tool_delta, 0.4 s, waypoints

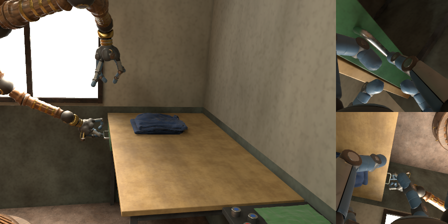R -281 285 1609, 8 99 11, -92 4 38, 35, tips 0 -27 179, 144 0 160, 0 27 179, -145 0 159. L -416 760 2089, 69 55 48, -45 84 -31, 15, tips 0 0 178, 34 0 133, 0 -34 132, -34 0 132. Base. Camera 1484, 2 26 97, 100 -7 0

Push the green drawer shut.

R500500500500500500499t500499500i503500497m500500500r499500499 L504493509500500500502t500501501i500500500m500501500r500500500 B500500500
